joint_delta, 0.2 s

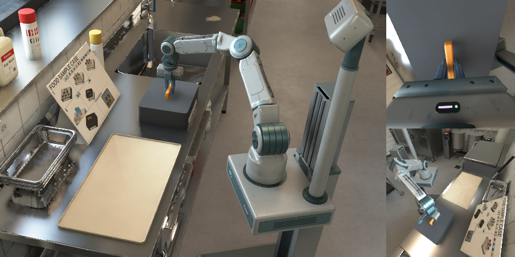R joints -87 -58 -125 72 -47 72 76, 325 -571 113, 0 -1 -100, -91 41 -1, 16. Torso joints 540. Base. Camera 653 1225 1217, -20 -79 -58, -98 21 4

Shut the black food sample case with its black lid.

R504499503502503498498540 B500500500
